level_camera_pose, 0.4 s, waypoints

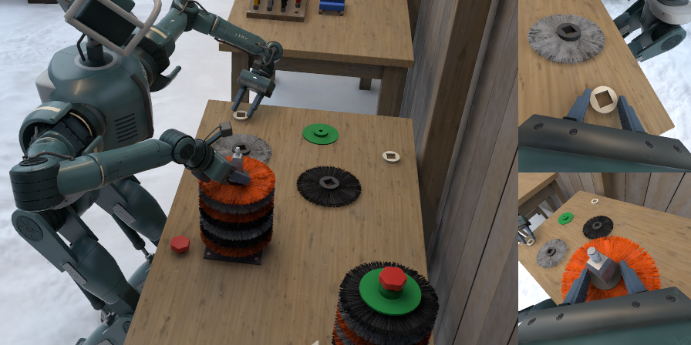R -21 960 1226, 58 67 46, 62 0 -79, 53. L -15 1159 1797, -43 67 -61, -82 0 58, 48. Base. Camera 1932, 2 62 79, 100 -3 0
R495740556558567546562500421053 L496790699457567439418500558048 B500500500

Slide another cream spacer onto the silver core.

R495740556558567546562500421074 L498778689456567440419500559038
